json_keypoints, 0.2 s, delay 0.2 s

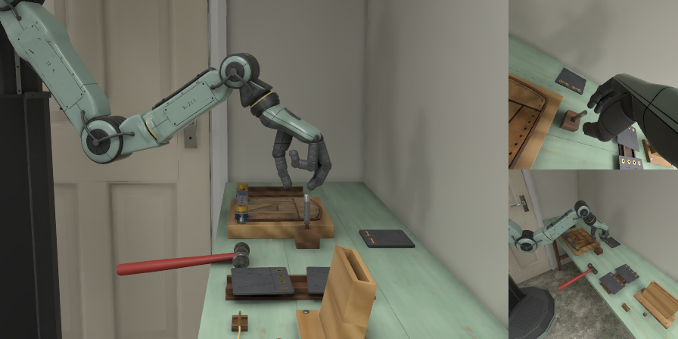R 597 406 964, 1 0 -100, 75 66 0, 32, tips 19 31 149, 31 82 150, 8 82 150, -13 48 80. Base. Camera 1588 -480 1210, -78 60 -16, 61 79 0
{"arm": {"points": [596.3, 406.0, 1083.7, 577.3, 388.6, 963.7, 616.7, 422.8, 963.8], "thumb": [19.4, 30.5, 148.6], "index": [30.7, 82.0, 149.6], "middle": [7.9, 81.5, 149.6], "ring": [-13.2, 48.0, 80.1]}, "base": [0.0, 0.0, 0.000]}

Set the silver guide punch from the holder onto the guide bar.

{"arm": {"points": [596.9, 423.3, 1056.3, 579.7, 407.6, 936.3, 615.4, 438.6, 936.4], "thumb": [19.4, 35.8, 147.6], "index": [30.7, 81.1, 149.6], "middle": [7.9, 79.4, 149.6], "ring": [-13.2, 49.0, 78.1]}, "base": [0.2, 0.0, 0.000]}
